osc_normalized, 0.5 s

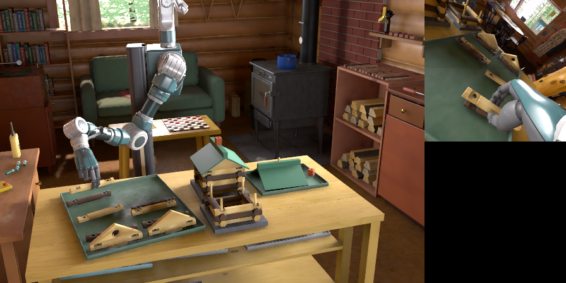R -273 -511 71, 1 0 -100, 41 -91 0, 17, tips 15 31 124, 23 63 125, 6 63 125, -10 40 59, -21 40 54. Base. Camera 9 -2161 810, 10 94 -34, 99 -11 -2

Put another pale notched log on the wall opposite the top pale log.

[0.284, -0.350, 0.070, -0.004, -0.003, 0.575, 0.95, 0.000, 0.000, 0.000, 0.000, 0.000, 0.000, 0.000, 0.000, 0.000, 0.001, 0.006, -0.007, -0.002, 0.007, -0.010, 0.000, 0.000, 0.000]
